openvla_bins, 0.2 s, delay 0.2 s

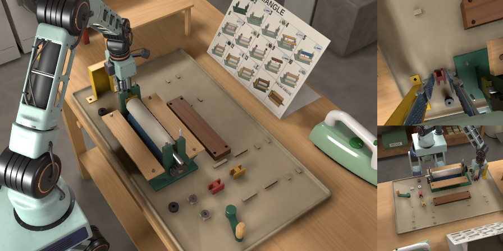R -213 -97 1521, -1 66 75, 56 62 -55, 38. Base. Camera 1112, 0 -66 -75

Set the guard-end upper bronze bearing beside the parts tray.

128 109 105 128 128 128 70 128 128 128
